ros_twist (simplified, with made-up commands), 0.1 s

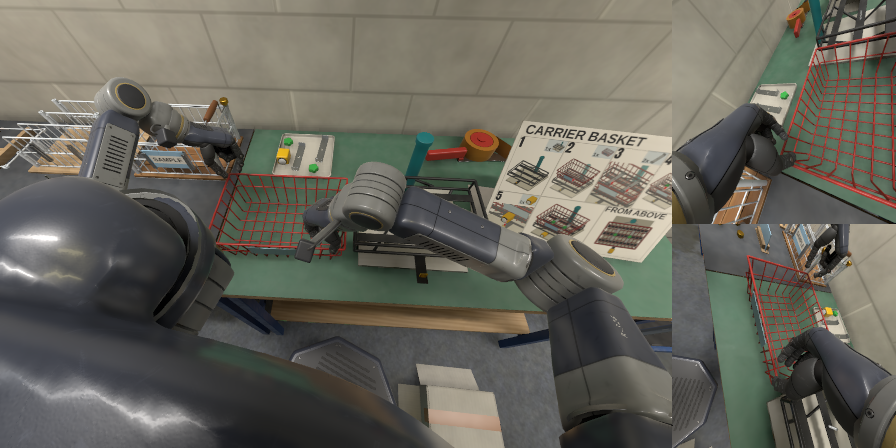R 300 166 144, -5 -13 -99, 31 94 -14, 24, tips 15 27 124, 21 66 125, 4 66 125, -12 67 122, -27 69 109. L 374 482 141, -7 -12 -99, -91 42 2, 12, tips 15 -28 124, 15 -66 125, 6 -44 75, -10 -40 66, -21 -39 59. Base. Head 28 58. Camera 94 35 615, 47 24 -85, 46 -89 0

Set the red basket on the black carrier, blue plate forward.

right_twist: {linear: {x: 0.000, y: 0.026, z: 0.002}, angular: {x: -0.11, y: 0.05, z: -0.67}}
right_gripper: {position: 0.024}
right_thumb: {thumb_x: 0.000, thumb_y: 0.000, thumb_z: 0.000}
right_index: {index_x: 0.000, index_y: 0.000, index_z: 0.000}
right_middle: {middle_x: 0.000, middle_y: 0.000, middle_z: 0.000}
right_ring: {ring_x: 0.000, ring_y: 0.000, ring_z: 0.000}
right_little: {little_x: 0.000, little_y: 0.000, little_z: 0.000}
left_twist: {linear: {x: 0.035, y: -0.019, z: 0.000}, angular: {x: 0.13, y: -0.07, z: 0.66}}
left_gripper: {position: 0.012}
left_thumb: {thumb_x: 0.000, thumb_y: 0.000, thumb_z: 0.000}
left_index: {index_x: 0.000, index_y: 0.000, index_z: 0.000}
left_middle: {middle_x: 0.000, middle_y: 0.000, middle_z: 0.000}
left_ring: {ring_x: 0.000, ring_y: 0.000, ring_z: 0.000}
left_little: {little_x: 0.000, little_y: 0.000, little_z: 0.000}
cmd_vel: {linear: {x: 0.000, y: 0.000}, angular: {z: 0.00}}
head: {pan: 0.00, tilt: 0.00}
